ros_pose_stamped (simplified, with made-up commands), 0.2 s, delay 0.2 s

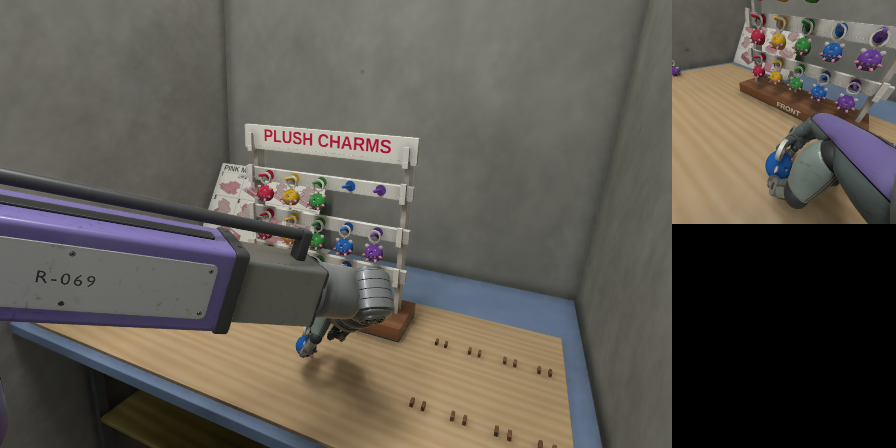R 575 -148 74, -17 47 -87, 95 33 -1, 31, tips 14 23 122, 23 70 123, 6 69 123, -8 28 65, -17 31 57. Base. Camera 16 -500 515, 84 46 -30, 49 -87 4
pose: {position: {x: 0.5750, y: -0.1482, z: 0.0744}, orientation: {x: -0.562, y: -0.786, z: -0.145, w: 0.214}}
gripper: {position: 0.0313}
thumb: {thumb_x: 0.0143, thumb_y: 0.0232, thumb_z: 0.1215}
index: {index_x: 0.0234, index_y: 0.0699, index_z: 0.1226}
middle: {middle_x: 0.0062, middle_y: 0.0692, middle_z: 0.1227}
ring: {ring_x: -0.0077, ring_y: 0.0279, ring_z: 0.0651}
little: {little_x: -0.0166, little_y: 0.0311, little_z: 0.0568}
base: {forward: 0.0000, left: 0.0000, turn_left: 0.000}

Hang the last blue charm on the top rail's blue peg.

pose: {position: {x: 0.5961, y: -0.1430, z: 0.0984}, orientation: {x: -0.642, y: -0.723, z: -0.161, w: 0.200}}
gripper: {position: 0.0163}
thumb: {thumb_x: 0.0151, thumb_y: 0.0333, thumb_z: 0.1194}
index: {index_x: 0.0227, index_y: 0.0640, index_z: 0.1216}
middle: {middle_x: 0.0065, middle_y: 0.0651, middle_z: 0.1211}
ring: {ring_x: -0.0079, ring_y: 0.0279, ring_z: 0.0639}
little: {little_x: -0.0159, little_y: 0.0308, little_z: 0.0581}
base: {forward: -0.0001, left: -0.0002, turn_left: 0.000}
